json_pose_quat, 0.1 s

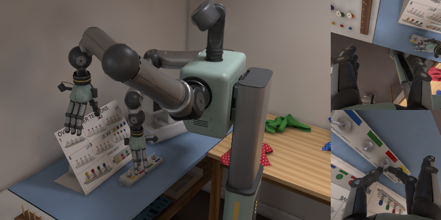R 379 13 69, 0 0 -100, -63 78 0, 8, tips 0 -15 145, 23 90 139, 0 11 147, -23 89 139. L 409 341 428, 0 0 -100, 0 -100 0, 126, tips 0 76 145, 23 -74 147, 0 -74 147, -23 -74 147. Base. Camera -318 1332 1047, 35 -83 -43, -92 -40 2
{"right": {"position": [0.379, 0.013, 0.069], "rotation": [0.001, -0.334, 0.942, 0.002], "gripper": 0.008, "thumb": [0.000, -0.015, 0.145], "index": [0.023, 0.090, 0.139], "middle": [0.000, 0.011, 0.147], "ring": [-0.023, 0.089, 0.139]}, "left": {"position": [0.409, 0.341, 0.428], "rotation": [0.000, 1.000, 0.000, -0.001], "gripper": 0.126, "thumb": [0.000, 0.076, 0.145], "index": [0.023, -0.074, 0.147], "middle": [0.000, -0.074, 0.147], "ring": [-0.023, -0.074, 0.147]}, "base": [0.000, 0.000, 0.000]}

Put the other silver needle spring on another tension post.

{"right": {"position": [0.379, 0.013, 0.064], "gripper": 0.000, "thumb": [0.000, -0.011, 0.143], "index": [0.023, 0.095, 0.135], "middle": [0.000, 0.005, 0.144], "ring": [-0.023, 0.090, 0.139]}}
